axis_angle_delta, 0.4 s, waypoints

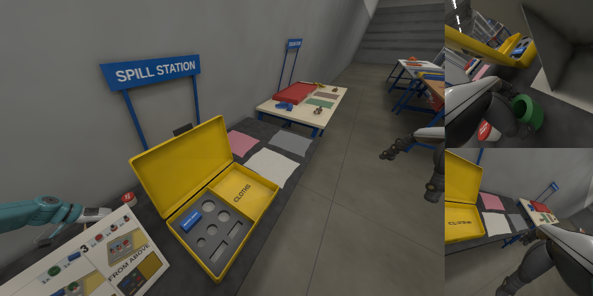R 400 -334 469, 0 0 -100, 100 0 0, 96, tips 15 -12 123, 21 106 124, 4 106 125. L 319 512 78, 0 0 -100, -62 79 0, 56, tips 16 -11 124, 21 -82 125, 4 -81 125. Base. Camera 115 15 701, 79 14 -60, 17 -99 0

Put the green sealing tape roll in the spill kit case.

right position: 0.0 0.0 0.0
left position: 1.1 -2.6 15.7; rotation: -0.95 0.30 -0.05 0.2; gripper: 4.1; thumb: 0.1 -1.6 -0.2; index: 0.0 1.1 -0.1; middle: 0.0 0.6 -0.1
base: 0.0 0.0 0.0
